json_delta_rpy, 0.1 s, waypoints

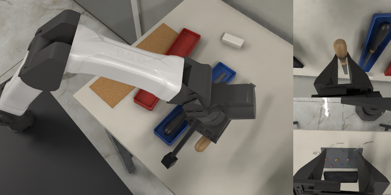R 286 -416 179, -1 2 -100, -2 100 2, 75. L 384 -52 75, 37 -4 -93, -16 98 -11, 23. Camera 135 -204 824, 24 39 -89, 76 -64 -7

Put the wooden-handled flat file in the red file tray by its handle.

{"right": {"position": {"x": -0.1, "y": 0.0, "z": 0.1}}, "left": {"position": {"x": 0.8, "y": 55.7, "z": 7.8}, "rotation": {"roll": -0.9, "pitch": -0.3, "yaw": -0.9}, "grip": 0.17}}
